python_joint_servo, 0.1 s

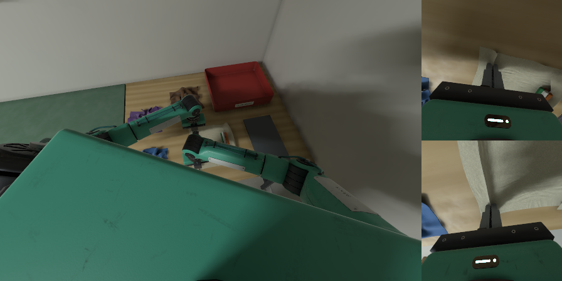R joints 42 -4 -93 83 42 -86 60, 351 163 15, 0 0 -100, 50 -87 0, 2. L joints 25 34 -48 91 41 -87 68, 524 245 15, -1 1 -100, 50 -87 -1, 2. Torso joints 787. Base. Head 18 62. Camera 116 22 778, 44 14 -88, 31 -95 0
right.servo_j([0.726, -0.062, -1.619, 1.449, 0.726, -1.494, 1.048])
right.gripper.move(0.002)
left.servo_j([0.440, 0.593, -0.829, 1.594, 0.710, -1.516, 1.195])
left.gripper.move(0.002)
torso.move(0.787)
base.move(0.000, 0.000, 0.000)
head.move(0.315, 1.082)

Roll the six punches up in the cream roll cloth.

right.servo_j([0.735, -0.038, -1.598, 1.503, 0.740, -1.510, 1.051])
left.servo_j([0.461, 0.588, -0.830, 1.611, 0.717, -1.568, 1.208])
left.gripper.move(0.001)
head.move(0.313, 1.083)
